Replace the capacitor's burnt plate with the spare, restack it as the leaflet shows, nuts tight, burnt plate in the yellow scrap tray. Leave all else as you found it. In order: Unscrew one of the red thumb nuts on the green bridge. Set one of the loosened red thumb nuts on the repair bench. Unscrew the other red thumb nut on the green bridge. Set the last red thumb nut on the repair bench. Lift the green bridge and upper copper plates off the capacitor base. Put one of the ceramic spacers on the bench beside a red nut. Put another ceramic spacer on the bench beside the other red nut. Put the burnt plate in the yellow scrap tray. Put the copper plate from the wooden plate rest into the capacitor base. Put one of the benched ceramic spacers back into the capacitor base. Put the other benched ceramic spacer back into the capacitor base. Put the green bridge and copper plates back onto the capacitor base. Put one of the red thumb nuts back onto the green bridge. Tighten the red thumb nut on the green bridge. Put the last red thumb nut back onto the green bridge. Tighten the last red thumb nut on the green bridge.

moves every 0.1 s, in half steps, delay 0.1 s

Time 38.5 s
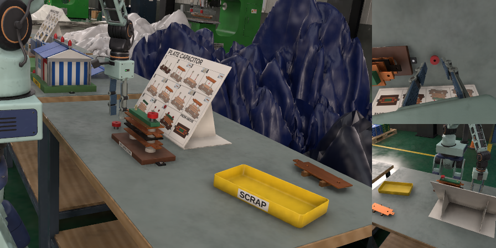C518 R447598595500600500448500585047e426468531

R529414450500614500500
R534430436498614500500
R543446424499610502500
R551460412498608500500
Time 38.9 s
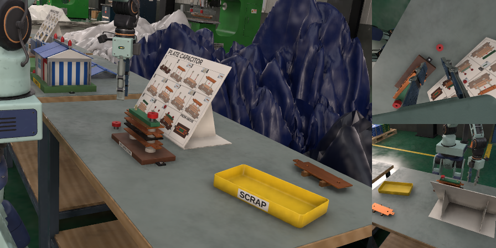C518 R454580584500600500530500595047e420456521

R553474403498602500500
R554484400500598500500
R556490400500594500500
R556492402498592500500
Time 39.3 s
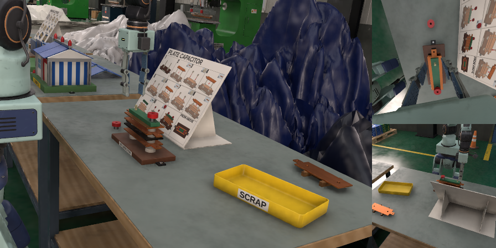C518 R465575563500600501587499548047e418449512

R556496400498598500500
R552506407498598500500
R542530426498598500500
R527552450498592500500
